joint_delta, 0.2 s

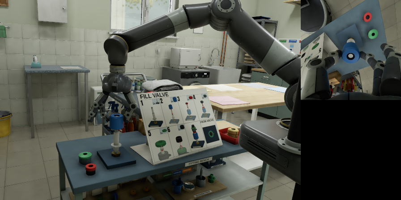R joints -35 45 35 78 -48 77 -20, 419 536 965, 0 0 -100, 33 94 0, 49, tips 0 -38 176, 30 95 176, 0 35 178, -30 98 175. Torso joints 737. Camera -482 702 1259, 92 -31 -23, -31 -95 5

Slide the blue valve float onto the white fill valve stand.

R501515496517503460521485t500510498i500500500m500485496r500500500
